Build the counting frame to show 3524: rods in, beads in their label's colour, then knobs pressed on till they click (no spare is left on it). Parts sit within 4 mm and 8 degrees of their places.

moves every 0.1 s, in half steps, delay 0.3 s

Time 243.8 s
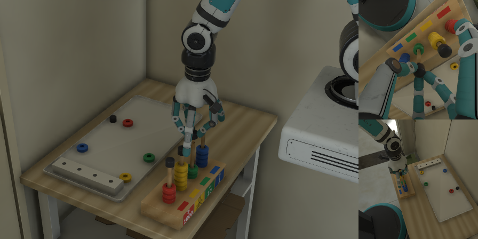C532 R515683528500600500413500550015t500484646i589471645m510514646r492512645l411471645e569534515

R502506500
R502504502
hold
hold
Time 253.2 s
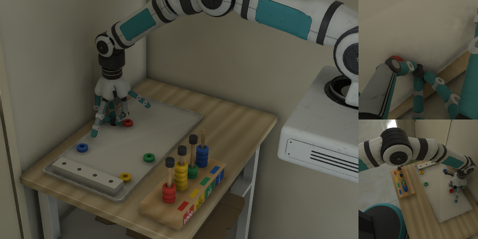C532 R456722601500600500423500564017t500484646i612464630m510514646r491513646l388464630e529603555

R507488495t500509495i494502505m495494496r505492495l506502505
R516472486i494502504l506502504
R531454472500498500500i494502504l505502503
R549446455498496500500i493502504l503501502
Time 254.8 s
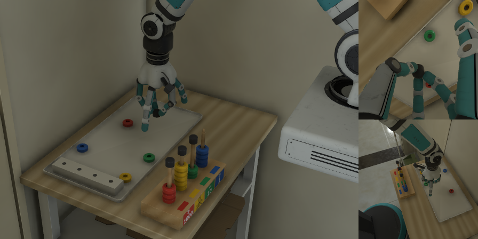C532 R494691565499600500417499556015t500484646i590471645m509513646r491512646l410471644e553547533

R573458434498494498500
R571462436498494500500
R559474446
R542492464500498498500
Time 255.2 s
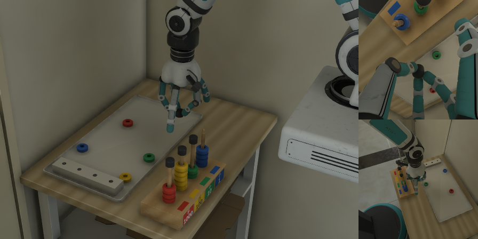C532 R508682552499600500415499553015t500484646i590471645m509513646r491512646l410471644e563538526

R523504481
R509504493t500509495i499501500m495494496r505491495l501500501
R502500500498500500500
hold
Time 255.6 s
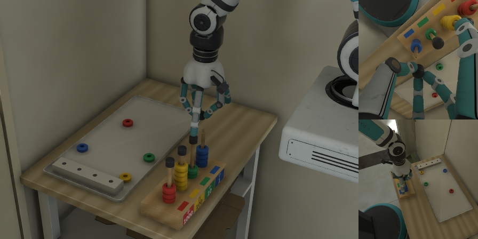C532 R521677540500600501413499550015t500484646i590471645m509513646r491512646l410471644e575532518

Rm496494496
R504508501
R504522499
R505528497
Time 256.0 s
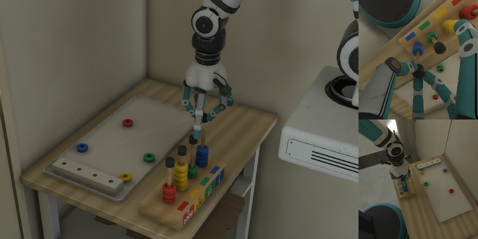C532 R521678539500600500413500550016t500484646i589472645m509513646r491512646l411471645e575532518

R502520498
R504514501
R504510501
R502508500
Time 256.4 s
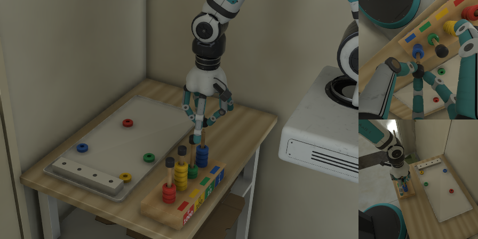C532 R521682539500600500413500550016t500484646i589472645m509513646r491512646l411471645e571533519

R502508500
hold
hold
hold
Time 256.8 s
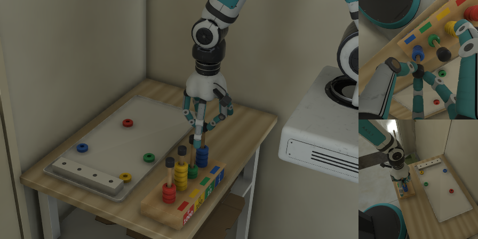C532 R521685539500600500413500550016t500484646i589472645m509513646r491512646l411471645e569534520

R503506505t500517490i503499499m492489492r510486490l497499499
R505512507t500525482m487482486r514479483
R505518505t500526481i501499500m487482485r515479482l499500499
R506524501t500529478m485479483r516476480
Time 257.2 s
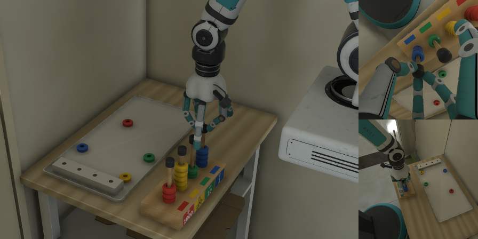C532 R522686539500600500413500550015t500484646i589471645m509513645r491512646l410471645e568535521

R506530499t500532474i498500501m483476479r518475477l501500500
R509534497t500534471m481474476r520472474l501500501
hold
hold
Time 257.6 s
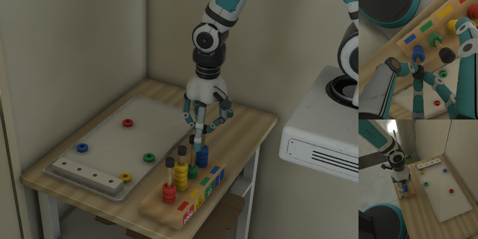C532 R522687540499600500413499550014t500486644i590470645m509513644r491512645l410471644e567535522

hold
R504514501t500532474m482475479r519474477
R502498502t500529478m484477482r517476480
R500488502t500527479m485479483r516477481
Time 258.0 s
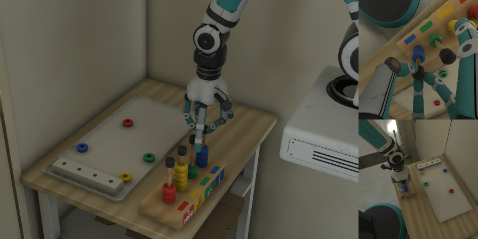C532 R522687540499600500413499550014t500486644i590471645m509513644r492512645l410471645e567535521

R502480500t500526481m485480484r515478482
R502474500t500522486i498501501m488483488r513482487l501500500
R504478501t500517490m490487491r510485490
R502486500t500517490m491488491r510486490
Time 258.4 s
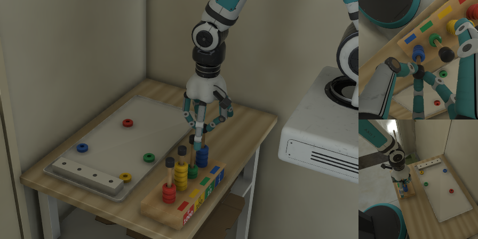C532 R522685540500600500413500550014t500486644i590471645m509513645r492512645l410471645e569534520

hold
hold
Ri501500499m491488492r509487491
R504502501t500516491m492489493
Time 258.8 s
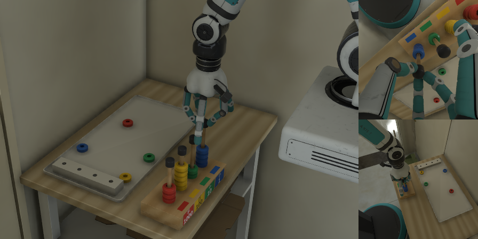C532 R522682540500600500413500550015t500485645i588471646m510513645r491512646l411471645e572533519

R504512501t500514492m493491494r508489493
R502520500t500513492r507490493
R500520502t500512493m494492495r506490494
R502516502r506491494
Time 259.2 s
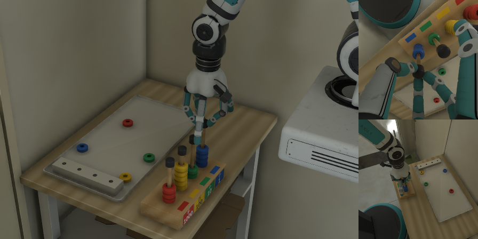C532 R522683540500600500413500550015t500485646i589471645m510513645r491513646l411471645e571534520

R504508501t500511494m494493496r506491495
hold
Rt500512493m494492495r507490494
Rt500514492m493490494r508489493
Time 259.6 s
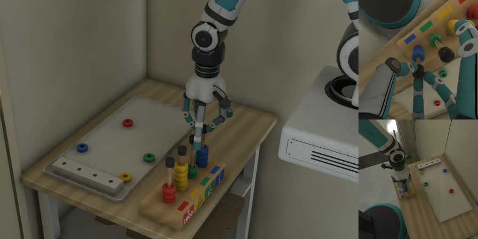C532 R521687540500600500413500550016t500485646i589471645m510513645r491513646l411471645e568535521

Rt500511494m494492495r506491494
R502502500t500504498m498497498r502497498
R502504500t500499500m500501500r499500500
Rr500501500
Rt500499500m501501500r499501500
R504502501t500499500m501501500
R504496501t500497500i502499499m502503500r498503500l498500499
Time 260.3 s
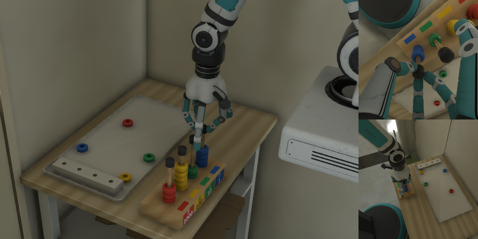C532 R521687540500600500413500550018t500483646i589471645m510514646r490514646l411471645e567535521

R504476501t500492500i509497495m505506500r495507500l491497495
R504452499t500489500i513496493m506508500r493509500l487496492
R510430485t500488500i513496492m507510500r493510500l487496492
R519420469t500489500i514495490m507510501r493509500l488496492
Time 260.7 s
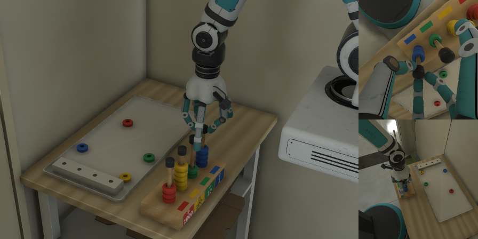C532 R522685540500600500413500550026t500479646i592470644m512517646r488517646l409470644e569534520

R527420454t500489500i511496492m507510501r493509500l491497493
R530428448t500489501m507510501r493509501l492497493
R527450454i504499497m505506500r495507500l494498495
R522470463r497504500
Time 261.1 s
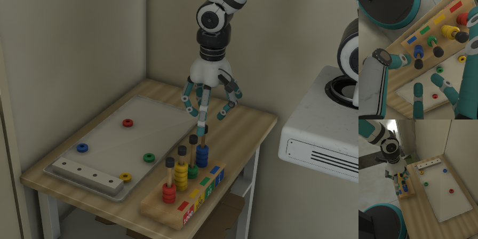C532 R524671535500600500413500550051t500466646i607465634m520527646r481527646l395466635e581530515

R511488479t500499500i501500499m501501500
R505496495
hold
Ri502499498
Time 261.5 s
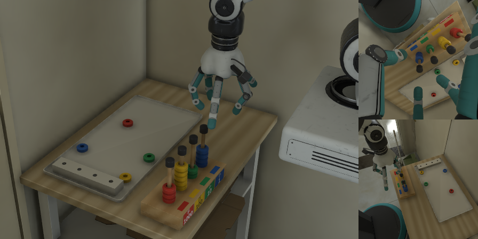C532 R529662525500600500413500550069t500457647i612464630m525534646r475534646l388463629e598527508

hold
hold
Ri501500499
hold
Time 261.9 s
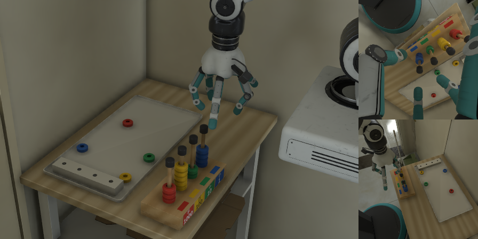C532 R529662525500600500413500550070t500457647i612464630m526535647r475535646l388463629e599527508

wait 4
Ri502499498
hold
hold
Ri500500499
hold
Ri501500499
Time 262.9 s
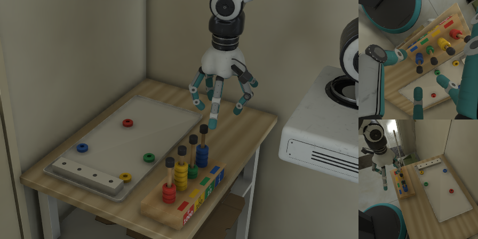C532 R529662525500600500413500550070t500457647i613463629m526535647r475535646l388463629e599527508

Ri502499498
hold
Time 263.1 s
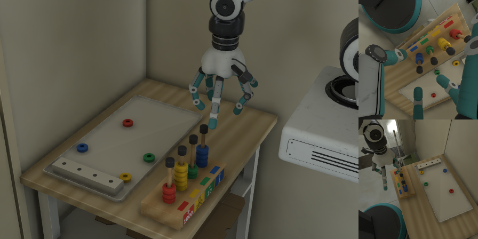C532 R529662525500600500413500550070t500457647i612464630m526535647r475535646l388463629e599527508

Ri503499497
done
